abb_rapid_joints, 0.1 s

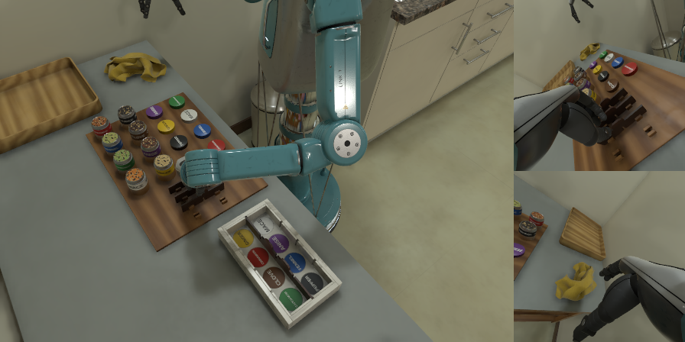R joints 16 21 -12 130 14 -100 23, 429 -228 209, 0 0 -100, 100 0 0, 96, tips 15 -12 123, 21 106 124, 4 106 125. L joints -5 41 11 97 75 -79 -66, 354 382 79, 0 0 -100, -50 87 0, 14, tips 15 -32 124, 21 -61 125, 4 -61 125. Torso joints 402. Base. Camera 266 938 841, -7 -61 -79, -99 12 0
T_ROB_R: MoveAbsJ [15.6,21.1,-11.8,130.0,13.7,-100.1,22.5], vmax, fine, tool0;
T_ROB_R: g_MoveTo 96.0;
T_ROB_R: Set_thumb [15.0,-12.0,123.1];
T_ROB_R: Set_index [21.2,105.6,124.3];
T_ROB_R: Set_middle [4.0,106.3,125.3];
T_ROB_L: MoveAbsJ [-4.6,40.6,11.2,96.8,74.8,-78.6,-66.4], vmax, fine, tool0;
T_ROB_L: g_MoveTo 13.6;
T_ROB_L: Set_thumb [15.1,-32.3,124.0];
T_ROB_L: Set_index [20.9,-61.0,125.1];
T_ROB_L: Set_middle [3.7,-60.9,125.1];
Set_torso [402.3];
Set_base [0.0,0.0,0.0];

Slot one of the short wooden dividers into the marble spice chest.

T_ROB_R: MoveAbsJ [15.6,21.1,-11.8,129.9,13.7,-100.1,22.5], vmax, fine, tool0;
T_ROB_L: MoveAbsJ [-4.1,39.8,10.1,94.9,74.3,-77.6,-68.3], vmax, fine, tool0;
T_ROB_L: g_MoveTo 13.5;
T_ROB_L: Set_thumb [15.1,-32.4,124.0];
T_ROB_L: Set_index [20.8,-61.3,124.6];
Set_base [-0.2,0.1,0.0];
